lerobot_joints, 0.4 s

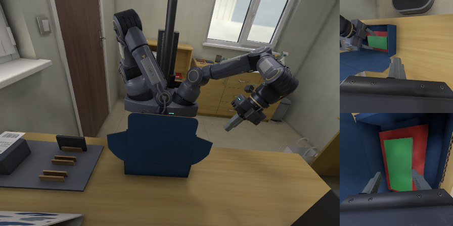R joints -26 50 3 104 -75 32 0, 514 -3 65, 46 0 -89, -89 -1 -46, 72. L joints 43 43 61 74 -29 83 10, 522 245 225, -4 -47 -88, 7 88 -47, 0. Torso joints 484. Base. Camera 999 -25 560, -85 8 -53, 2 99 12
{"right_j1.pos": -26.4, "right_j2.pos": 49.5, "right_j3.pos": 2.5, "right_j4.pos": 103.8, "right_j5.pos": -75.5, "right_j6.pos": 31.9, "right_j7.pos": 0.1, "right_grip.pos": 66, "left_j1.pos": 43.5, "left_j2.pos": 43.4, "left_j3.pos": 61.4, "left_j4.pos": 74.2, "left_j5.pos": -29.1, "left_j6.pos": 83.3, "left_j7.pos": 9.8, "left_grip.pos": 0, "t1.pos": 484.5, "forward.pos": 0.0, "left.pos": 0.0, "turn_left.pos": 0.0}

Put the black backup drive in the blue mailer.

{"right_j1.pos": -19.3, "right_j2.pos": 52.9, "right_j3.pos": 9.5, "right_j4.pos": 98.2, "right_j5.pos": -62.9, "right_j6.pos": 37.4, "right_j7.pos": -15.3, "right_grip.pos": 66, "left_j1.pos": 43.5, "left_j2.pos": 43.4, "left_j3.pos": 61.4, "left_j4.pos": 74.2, "left_j5.pos": -29.1, "left_j6.pos": 83.3, "left_j7.pos": 9.8, "left_grip.pos": 0, "t1.pos": 484.5, "forward.pos": 0.0, "left.pos": 0.0, "turn_left.pos": 0.0}
